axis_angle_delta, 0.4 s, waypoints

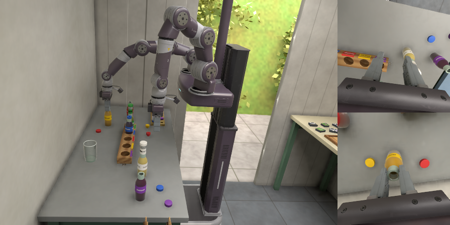R 581 -144 119, -1 -1 -100, 1 100 -1, 25. L 280 300 224, -1 0 -100, 1 100 0, 44. Base. Camera 334 1348 744, -9 -92 -39, -99 7 8

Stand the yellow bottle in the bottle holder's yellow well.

right position: -0.2 0.3 0.6; gripper: 0.0
left position: 0.0 0.0 0.0; rotation: -0.72 0.70 -0.02 0.1
base: 0.0 0.0 0.0
